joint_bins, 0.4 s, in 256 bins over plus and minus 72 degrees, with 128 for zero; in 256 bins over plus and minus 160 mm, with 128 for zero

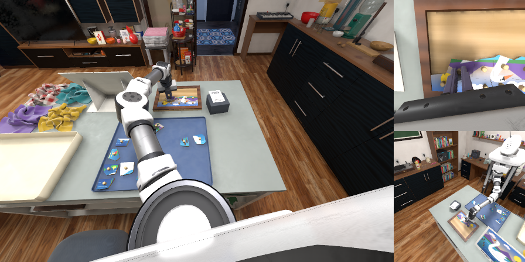R joints -24 94 109 49 81 67 -28, 977 17 48, 24 1 -97, 6 -100 0, 10. Torso joints 627. Base. Camera 242 -16 610, 59 -13 -80, -21 -98 0

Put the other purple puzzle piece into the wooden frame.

128 127 128 128 128 127 128 0 128 128 128 128
